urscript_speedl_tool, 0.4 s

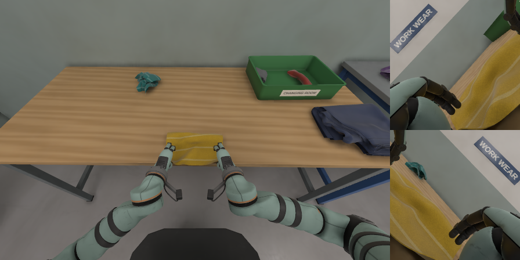R 86 509 275, -8 84 54, -12 -54 83, 40, tips 13 12 105, 18 65 105, 3 65 105. L -89 509 275, 7 84 54, -11 54 -83, 38, tips 12 -14 105, 18 -65 106, 3 -65 106. Base. Head 0 43. Camera 542, 0 78 62, 100 0 0

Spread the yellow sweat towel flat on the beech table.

speedl(in_tool([-0.001, -0.015, 0.001, 0.00, 0.00, 0.00]), a=5) # right
rq_move(170) # right
set_thumb([0.000, 0.013, 0.000]) # right
set_index([0.000, -0.015, 0.000]) # right
set_middle([0.000, -0.016, 0.000]) # right
speedl(in_tool([-0.001, 0.015, 0.000, 0.00, 0.01, 0.02]), a=5) # left
rq_move(182) # left
set_thumb([0.000, -0.016, 0.000]) # left
set_index([0.000, 0.018, 0.000]) # left
set_middle([0.000, 0.019, 0.000]) # left
set_base([0.000, 0.000, 0.000])
set_head([0.00, 0.00])
